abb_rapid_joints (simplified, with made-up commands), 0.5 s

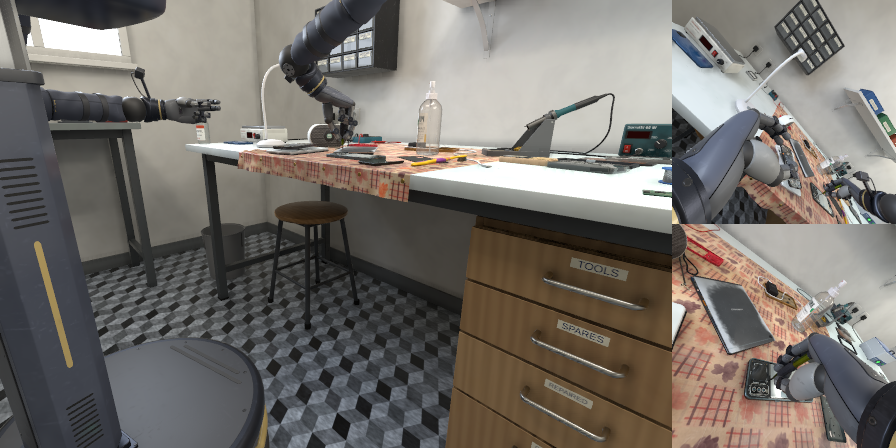R joints 72 36 -106 104 24 -87 119, 547 -189 818, 15 -7 -99, 82 -55 16, 2, tips 15 38 124, 25 57 125, 6 54 124, -10 42 56, -22 42 51. L joints -17 26 7 103 120 -36 -3, 470 230 904, 29 -96 0, -96 -29 0, 35, tips 15 -22 124, 24 -72 125, 6 -72 125, -10 -40 66, -22 -39 59. Torso joints 704. Base. Camera -283 -670 856, 82 49 -29, 52 -86 0
T_ROB_R: MoveAbsJ [71.7,35.6,-106.0,104.1,24.1,-87.3,118.7], v10, fine, tool0;
T_ROB_R: g_MoveTo 2.0;
T_ROB_R: Set_thumb [15.2,38.1,123.6];
T_ROB_R: Set_index [24.6,56.7,125.4];
T_ROB_R: Set_middle [5.7,53.6,123.8];
T_ROB_R: Set_ring [-10.4,42.2,56.0];
T_ROB_R: Set_little [-22.1,42.1,50.9];
T_ROB_L: MoveAbsJ [-16.5,26.4,7.0,103.0,119.8,-36.4,-3.2], v10, fine, tool0;
T_ROB_L: g_MoveTo 34.9;
T_ROB_L: Set_thumb [15.4,-22.1,124.1];
T_ROB_L: Set_index [23.6,-72.0,125.2];
T_ROB_L: Set_middle [6.0,-71.9,125.3];
T_ROB_L: Set_ring [-9.7,-39.9,65.7];
T_ROB_L: Set_little [-21.6,-38.5,59.3];
Set_torso [704.2];
Set_base [0.0,0.0,0.0];

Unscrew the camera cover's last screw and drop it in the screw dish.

T_ROB_R: MoveAbsJ [73.0,40.4,-109.6,107.0,19.1,-75.9,111.6], v40, fine, tool0;
T_ROB_R: g_MoveTo 0.0;
T_ROB_R: Set_thumb [16.5,52.4,118.0];
T_ROB_R: Set_index [21.7,45.5,121.4];
T_ROB_R: Set_middle [5.7,50.5,122.8];
T_ROB_R: Set_ring [-10.4,43.2,56.0];
T_ROB_R: Set_little [-21.5,41.7,51.2];
T_ROB_L: MoveAbsJ [-16.3,26.6,6.7,103.1,119.6,-36.1,-2.8], v10, fine, tool0;
T_ROB_L: g_MoveTo 34.6;
T_ROB_L: Set_thumb [15.6,-22.1,124.4];
T_ROB_L: Set_index [23.6,-71.5,125.2];
T_ROB_L: Set_middle [6.0,-72.0,125.3];
T_ROB_L: Set_ring [-9.8,-39.9,65.7];
T_ROB_L: Set_little [-21.4,-39.0,58.7];
Set_torso [703.0];
